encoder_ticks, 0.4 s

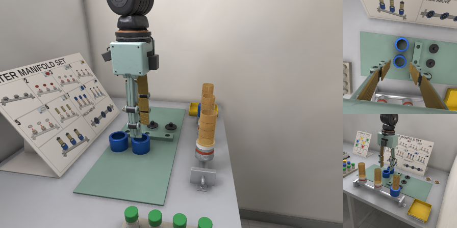R joints 19 43 104 -1 33 -16, 751 -251 102, -1 0 -100, -3 -100 1, 72. Torso joints 147. Camera 582 267 389, 13 -90 -43, -99 -15 2
2263,2542,3237,2037,2421,1862,72,147

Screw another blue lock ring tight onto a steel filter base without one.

2264,2547,3242,2046,2403,1832,72,147
